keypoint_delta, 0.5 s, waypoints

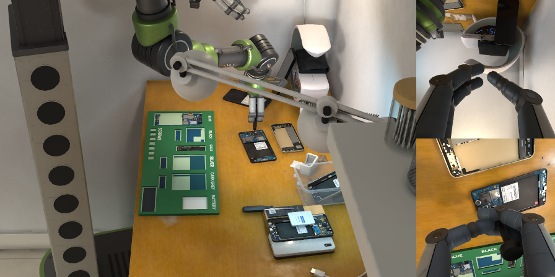R 134 1004 1482, 1 99 -15, 4 -15 -99, 0, tips 0 4 125, 12 -2 128, -12 3 128. L 99 752 1655, 77 64 -8, 8 4 100, 4, tips 0 11 146, 12 -10 147, -12 -10 147. Base. Camera 1054, 0 58 81, 100 0 0

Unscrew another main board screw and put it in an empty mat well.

R515502496495500504473501509t500514487i500485490m500488492 L500500500500500504499500496t500501500i500500500m500500500 B500500500
